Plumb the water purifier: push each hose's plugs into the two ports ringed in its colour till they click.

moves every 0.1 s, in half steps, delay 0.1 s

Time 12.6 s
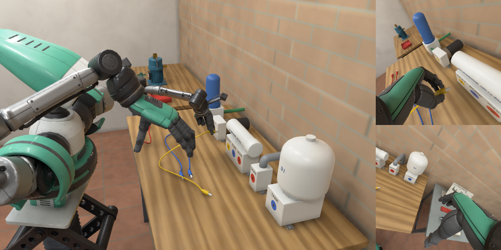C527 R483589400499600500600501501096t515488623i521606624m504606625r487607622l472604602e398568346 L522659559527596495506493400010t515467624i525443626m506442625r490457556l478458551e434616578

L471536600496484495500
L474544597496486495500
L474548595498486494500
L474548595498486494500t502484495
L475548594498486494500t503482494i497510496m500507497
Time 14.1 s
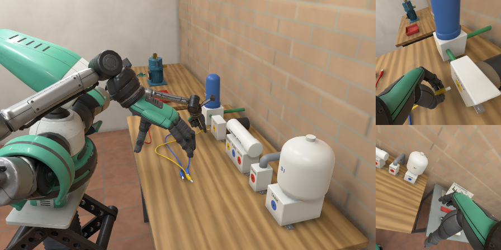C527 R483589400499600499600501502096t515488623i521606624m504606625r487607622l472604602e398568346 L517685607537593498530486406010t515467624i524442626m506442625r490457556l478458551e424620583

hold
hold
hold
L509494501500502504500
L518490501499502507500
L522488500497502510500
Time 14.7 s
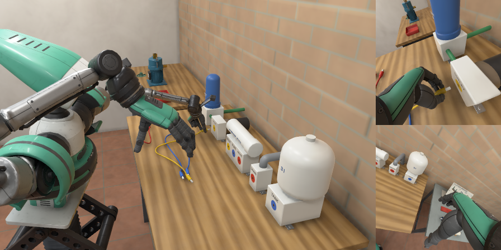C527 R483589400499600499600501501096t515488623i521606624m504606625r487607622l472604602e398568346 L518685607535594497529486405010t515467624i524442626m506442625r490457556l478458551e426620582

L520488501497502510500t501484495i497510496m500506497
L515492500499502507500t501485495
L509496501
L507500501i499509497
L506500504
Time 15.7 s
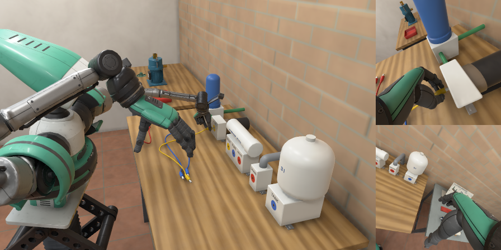C527 R483589400499600499600501502096t515488623i521606624m504606625r487607622l472604602e398568346 L523683608529596495529487405010t515467624i524443626m506442625r490457556l478458551e433621578

Lt502480493i497512495
Lt503476491i497514495m499510496
L504500500t502480493i498512496m500508497
L507500501t503477492i498513495m500509496
L512498502t504474490i497515494m500510495
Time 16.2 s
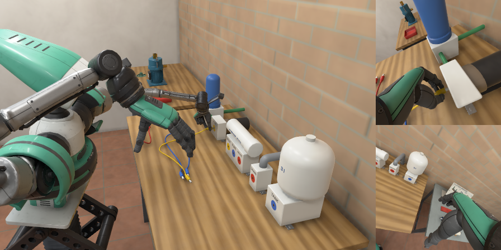C527 R483589400499600499600501501096t515488623i521606624m504606625r487607622l472604602e398568346 L524683608529596495529487405009t514467624i524443626m506442625r490457556l478458551e433621578

L516498502t504471488i497516493m499512494
L518500501t505471488
L517500500t505478492i497511495m499509495
Lt502492498i498504499m500503499
L507498497t501500500i500499500m501500500
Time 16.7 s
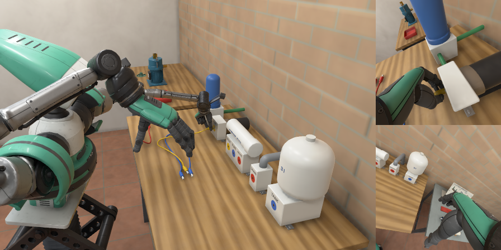C527 R483589400499600499600501502096t515488623i521606624m504606625r487607622l472604602e398568346 L525683609529596495530487405009t512467624i524444625m506442625r490457556l478458551e435621577

L505500496t501501500i501499500m501499500
L500502496499498498500t501502500i500499500m500499500
L491502495500488496500t501502500i500498500m500498500
L482502492502478495500t501505500i500494500m500494500r500501501l500501501
L477504492504472494500t502506500i500490499m500493500r500501502
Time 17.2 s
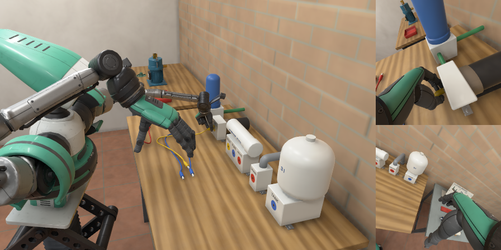C527 R484589400499600499600501501096t515488623i521606624m504606625r487607622l472604602e398568346 L526683608531595497532486406015t513469624i524440626m506440626r490457556l478458551e435621577

L477504492504470494500t502500500i499497500m500499500r500502506l501502505
L480504493504470494500t501499500i499499500m500499500r500501504l501501504
L482504492504472494500t501495500i500503500m500503500r500502508l501501507
L489502494503482497500t501494500i500506500m500506500
L497500499i500506500
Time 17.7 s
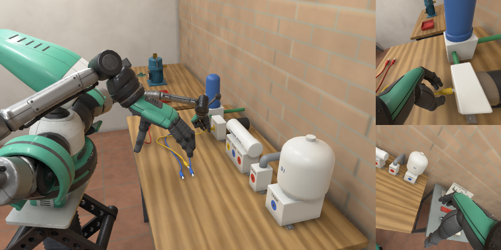C527 R483589400499600499600501501096t515488623i521606624m504606625r487607622l472604602e398568346 L520685607536593510556487418020t515470624i524435626m506436626r491460564l479461558e434622578

Lt500495500i500506500m500506500
Lt500500499i500507500m500506500
Lt500501500i500506500m500506500
L502500499i500507500m500507499
Li500507499m500508499
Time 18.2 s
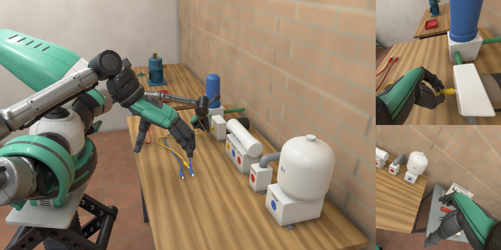C527 R483589400499600499600501501096t515488623i521606624m504606625r487607622l472604602e398568346 L520685607536593511557487419009t515468624i524445626m507443627r490460566l479461560e434622578

Li500507498m500508498
Lt501489498i499506498m499507497r500500499l500500499
Lt502478493i497509496m498511494r500500497l500500498
Lt504468487i495514494m498515491l501500497
Lt504468487m498516491r500500497
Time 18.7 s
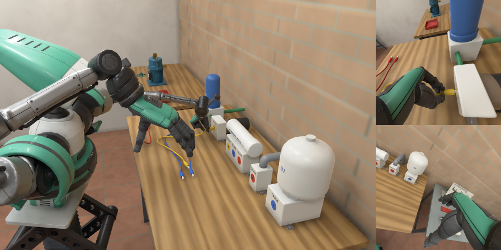C527 R483589400499600499600501501096t515488623i521606624m504606625r487607622l472604602e398568346 L519685607535593511557488419004t514467625i524450625m506447626r491460564l479461558e434622578

Lr500500497l501500497
Lt506459479i493520490m499521487
L505498502t507455474i492524487m496524485r500500497l500500498
L508498503t507454473i491524487r499500497l500500498
L512498504t507454473m497524484l500500498
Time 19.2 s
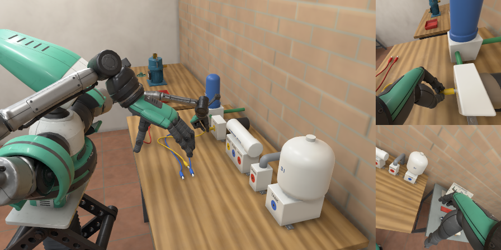C527 R483589400499600499600501501096t515488623i521606624m504606625r487607622l472604602e398568346 L519685607535593511557488419001t515465624i524450626m507448626r491460561l479461555e434622578

L517498504r500499498l500499498
L519498505m497524484r500499498
L524498505i491524487l500499499
L527498504
L530498505r500499499l500499499
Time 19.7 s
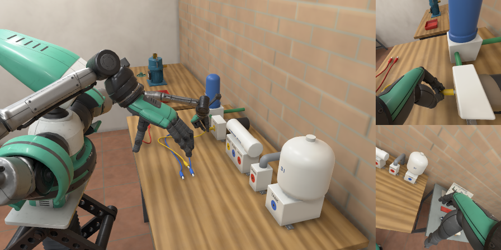C527 R483588400500600500600500502096t515488623i521606624m504606625r487607622l472604602e398568346 L520685608534593511558488419000t514465624i524450626m506449626r490460557l479460552e436623576

L535498505
L536498505
Lr499498499
hold
hold
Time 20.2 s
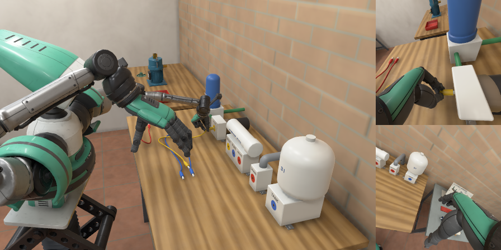C527 R482588399500600500600500502096t515488623i521606624m504606625r487607622l472604602e398568346 L520684608533594511558489420000t513464624i524450626m506449626r490458556l478459551e437623575

L536498503
L538496502
L539496499
hold
L532496500
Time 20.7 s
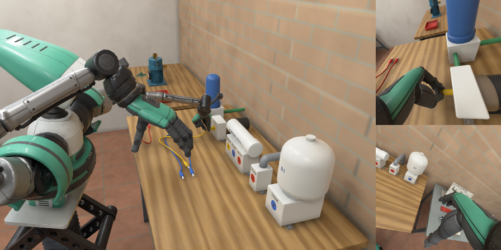C527 R482588399500600500600500501096t515488623i521606624m504606625r487607622l472604602e398568346 L521684608533594511558489420000t513464624i524450626m506449626r490457556l478459551e438623575

hold
hold
L519498499
L506500500
L499502498e485490510
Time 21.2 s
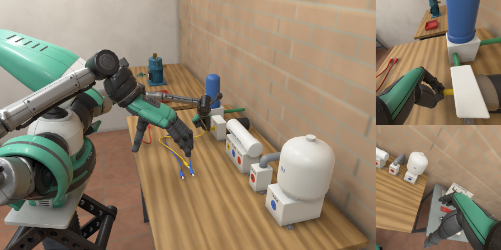C527 R483588400499600499600501501096t515488623i521606624m504606625r487607622l472604602e398568346 L521684608534593511558488419000t513464624i524450626m506449626r490457556l478459551e436623576

L495500498t508456475
Lt506466483i495514493m498514490r500501502l500500501
L499500498t503491496i499498498m500496497r500502507l500501503
Lt501510500i501485500m499484499r500502505l500501505
Lt501513501i501483501m499484500r500501503l501501504
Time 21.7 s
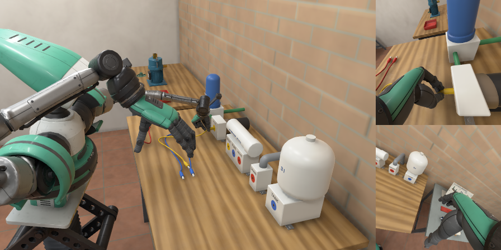C527 R484589400499600499600501501096t515488623i521606624m504606625r487607622l472604602e398568346 L521684607536593511557487419004t514464624i524447625m507444625r490459560l478459553e435622577

Lt501514501i500483500m499486500r500500502
Lt500506500i499493499m500495500l500500502
Lt500501500r500500502l500500502
Li500501500r500500502
Lt500499500r500500502
L497494499m500501500r500500502l501500501
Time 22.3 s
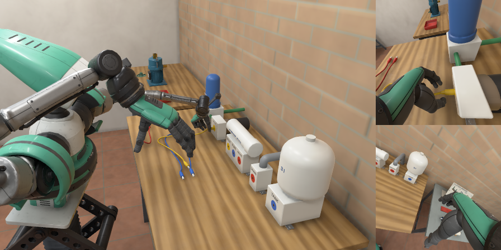C527 R483589400499600499600501501096t515488623i521606624m504606625r487607622l472604602e398568346 L520684608536593511557487419032t515477624i524430625m506430625r490460564l478460558e435622577

L488478496
L475460491500502500500l500501501
L455454475499512503500l500501501
L440458458500522504500
L446472442500538506500
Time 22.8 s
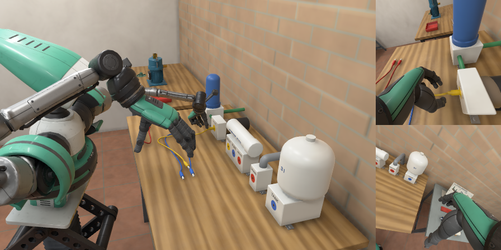C527 R484589400499600499600501501096t515488623i521606624m504606625r487607622l472604602e398568346 L513676604535593509553488416030t515476624i524431625m506431625r490460566l478461560e424618583

L463490429501552508500
L474500424504558509500
L478502425504558511500
L478502425504558509500
L478502425505558507500
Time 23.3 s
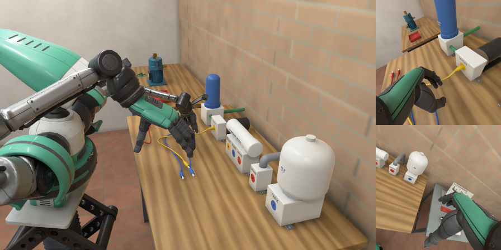C527 R483589400499600499600501501096t515488623i521606624m504606625r487607622l472604602e398568346 L505674584529596496509493401030t515476624i524431625m506431625r490460566l478461560e411615587

L476502425507558506500
L478502425507556508500
L480500424507556506500
L480500424508558503500
L478502425508558503500
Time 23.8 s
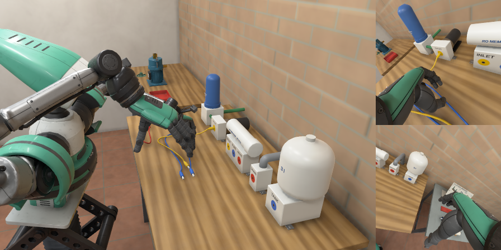C527 R483589400499600499600501501096t515488623i521606624m504606625r487607622l472604602e398568346 L499675564519598490457499410030t515476624i524431625m506431625r490460566l478461560e405614588

L476502425510556503500
L479504427509554501500
L480510430509552501500
L484524444506542500500
L488536460502530499500
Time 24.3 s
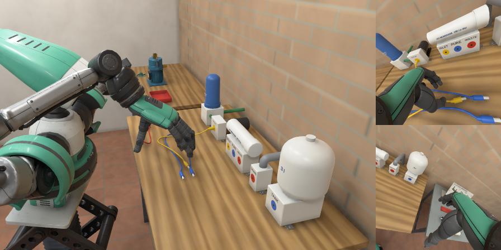C527 R483589400499600499600501501096t515488623i521606624m504606625r487607622l472604602e398568346 L493677545512599491419505441030t515476624i524431625m506431625r490460566l478461560e402614588

L494538481500516500500
L498532494
L500516500
hold
L500500500
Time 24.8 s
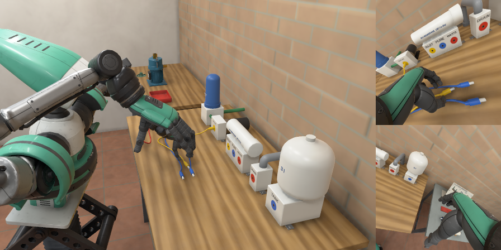C527 R483589400499600499600501501096t515488623i521606624m504606625r487607622l472604602e398568346 L492684541511599491414505450030t515476624i524431625m506431625r490460566l478461560e403615588

hold
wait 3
L503516503500498500500t500496500i500504500m500504500
L509530505
L509534505500498500500t500496500i500505500m500504500
L506528504t500496500m500503500
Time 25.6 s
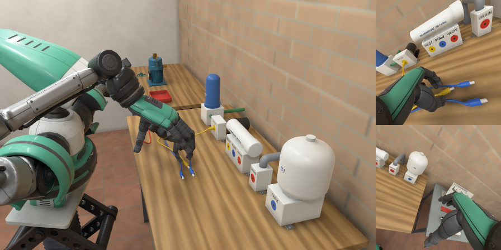C527 R483589400499600499600501501096t515488623i521606624m504606625r487607622l472604602e398568346 L493688542511599491414505449023t515473624i524434625m506434625r490460566l478461560e405616587

L503524503t501490498i499505499m500504499r500500499l500500499
L502520499t499500500i500499500m500500501r500500501l501500500
L502514495t499503501
L504508490m500498501r500500501
hold
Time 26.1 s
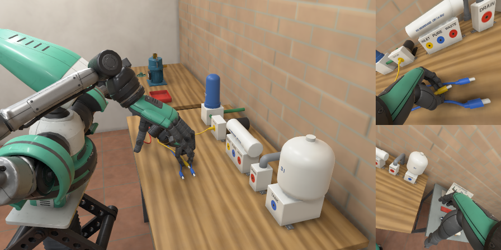C527 R483589400499600499600501501096t515488623i521606624m504606625r487607622l472604602e398568346 L494693542512599491414505449017t514469624i524436625m506437625r490460566l479461560e408618587

L502506495m500498500
Lt502504500
Lt503504500
Lt504505501
hold
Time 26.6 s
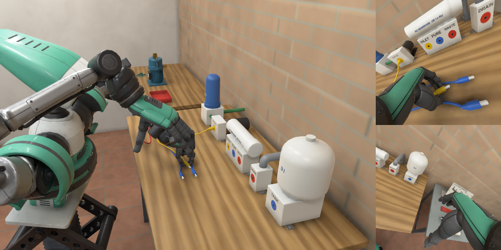C527 R483589400499600499600501501096t515488623i521606624m504606625r487607622l472604602e398568346 L495693541512599491414505449019t513470623i524435625m506436625r490460566l479461560e408618587

Lt503502501
L502504499t502494499i499504499m500503499r500500498l500500499
L504500500t502487497i499507498m500506498r500500497l500500497
L507498501t503482494i499509497m500509497r500500497
Li499508498r500500497l501500497
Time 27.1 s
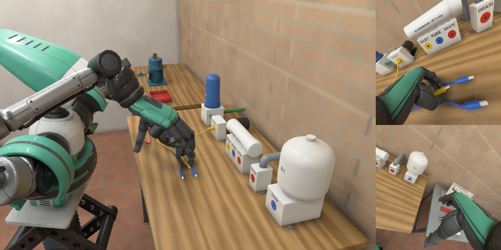C527 R483589400499600499600501501096t515488623i521606624m504606625r487607622l472604602e398568346 L495694541511599491414505449011t515465623i523438624m506439624r490460564l479461558e409619587

Lt501490497i499506499m500505499r500500497
Lt501493498i499505499m499504499r500500497l501499498
L500496500t501492498i499506499r500500497l500500498
L500492500m500505498l500500498
L500478500r500499497l500500498
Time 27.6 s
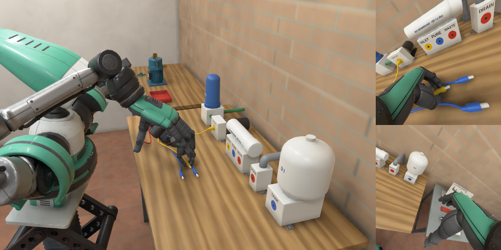C527 R483589400499600499600501501096t515488623i521606624m504606625r487607622l472604602e398568346 L496693541511599491414505449011t515464623i523439625m506439624r490460560l479460555e409618587

L500458500t501490497i499507498l500499498
L503444503498492501500
L512438508496482501500
L520448513493474503500m499506498r500499499l500499499
L525470514491468504500
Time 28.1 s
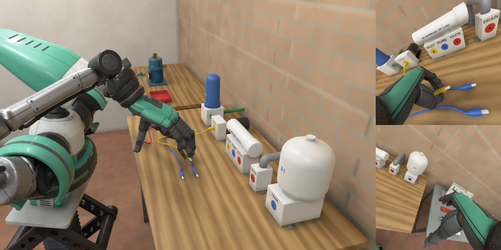C527 R483589400499600499600501501096t515488623i521606624m504606625r487607622l472604602e398568346 L497682542512599490418504443010t515465623i523439625m507439624r490459558l479460552e408616587

L525490514491466504500e535502495
L525498514491466504500m500505498r499499499l500499499
L526498516490466502500
L523500514490466502500
L523498514490466502500
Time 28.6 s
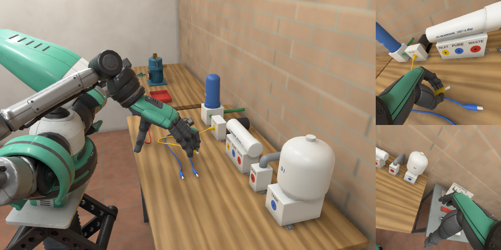C527 R483589400499600499600501501096t515488623i521606624m504606625r487607622l472604602e398568346 L504678546514598484441495419010t515465623i523440625m506440625r490458556l478458551e417617585

L523500514491466499500
L523500514491466499500
L520500513491466499500
L520498513490466497500
L523498514490466497500
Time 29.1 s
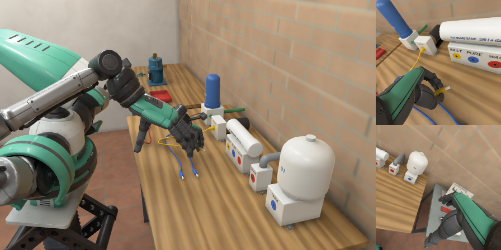C527 R483589400499600499600501501096t515488623i521606624m504606625r487607622l472604602e398568346 L510678549520596480469487406010t515465623i523440625m507439625r490458556l478458551e424619583

L523500514490466497500
L522500513490466497500
L522500513491466495500e520496492
L522500513491466495500e523500488
L525500514491468495500e523504488
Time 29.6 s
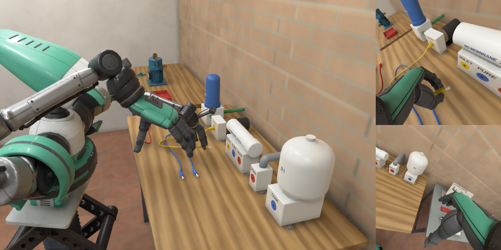C527 R483589400499600499600501501096t515488623i521606624m504606625r487607622l472604602e398568346 L516678553528594479497479402010t514465623i523440625m507439625r490458556l478458551e429620581

L528504515491468495500
L535510516494472496500
L543516515497480497500
L542520513499488496500
L534518510t503487496m499507497r500499500
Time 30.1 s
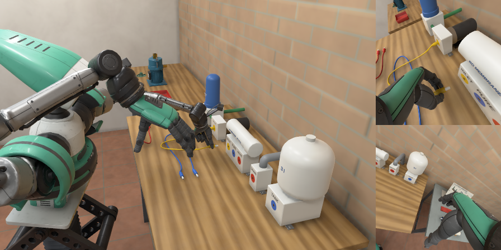C527 R483589400499600499600501501096t515488623i521606624m504606625r487607622l472604602e398568346 L526681557538591482522473406010t514465623i523440625m507439625r490458556l478458551e438622576

L519510505t504485495i499507498m499508497
L507502501t503489497i500505499m499506498
Li500505498
L500500500i499506498
Lm500506497
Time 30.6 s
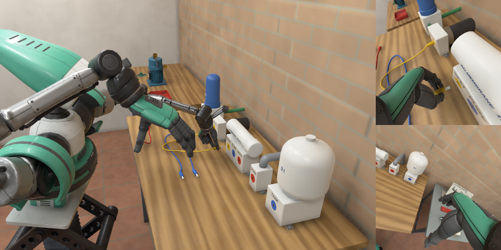C527 R483589400499600499600501501096t515488623i521606624m504606625r487607622l472604602e398568346 L530683558539591483522473406010t515465623i524440625m506439625r490457556l478458550e439623574

hold
hold
hold
L510498503499496503500
L519498505498492505500
